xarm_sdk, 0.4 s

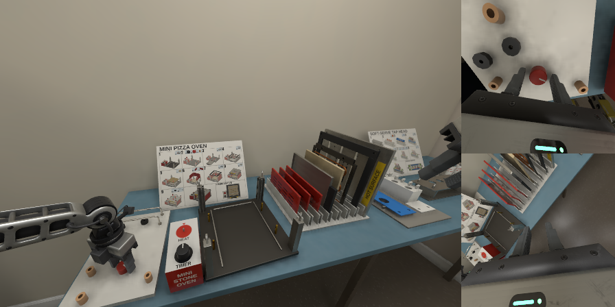R 396 -380 1219, 45 0 -90, -38 -91 -19, 30. L 408 339 883, 0 0 -100, -21 -98 0, 51. Base. Head 2 23. Camera 133 4 1374, 92 4 -40, 4 -100 0
right.set_servo_cartesian([396.4, -379.9, 1218.8, -168.1, -23.8, -27.3])
right.set_gripper_position(230)
left.set_servo_cartesian([408.0, 339.5, 883.1, -179.9, 0.0, -12.4])
left.set_gripper_position(391)
base.move(0.0, 0.0, 0.0)
head.move(2.5, 23.5)

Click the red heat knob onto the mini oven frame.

right.set_servo_cartesian([396.3, -379.9, 1218.7, -168.1, -23.8, -27.3])
left.set_servo_cartesian([407.5, 339.4, 879.9, -179.9, -0.1, -12.4])
left.set_gripper_position(82)
